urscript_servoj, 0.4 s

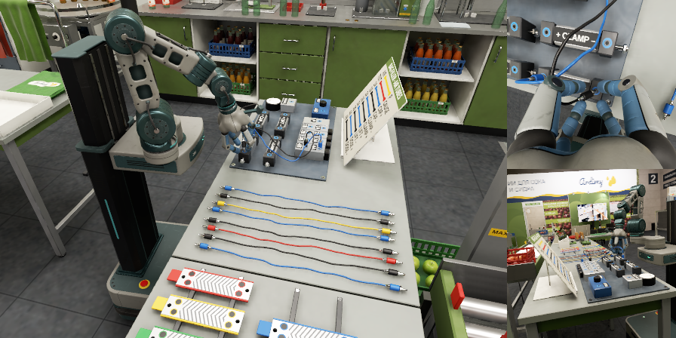R joints 69 -95 -15 148 -6 30 158, 353 -6 924, 22 21 -95, -60 -75 -30, 35, tips 0 -27 158, 27 0 157, 0 27 157, -27 0 158. Torso joints 567. Base. Camera 572 -1043 1584, -14 80 -59, 99 17 -1
servoj([1.2100, -1.6535, -0.2629, 2.5787, -0.1131, 0.5315, 2.7657])
rq_move(200)
set_thumb([0.000, -0.027, 0.158])
set_index([0.027, 0.000, 0.157])
set_middle([0.000, 0.027, 0.157])
set_ring([-0.027, 0.000, 0.158])
set_torso([0.567])
set_base([0.000, 0.000, 0.0000])

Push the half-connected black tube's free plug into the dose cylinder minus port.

servoj([1.2115, -1.6509, -0.2621, 2.5791, -0.1154, 0.5304, 2.7626])
rq_move(224)
set_thumb([0.000, -0.018, 0.155])
set_index([0.014, 0.000, 0.152])
set_middle([0.000, 0.014, 0.153])
set_ring([-0.013, 0.000, 0.153])
set_base([0.000, 0.000, 0.0001])
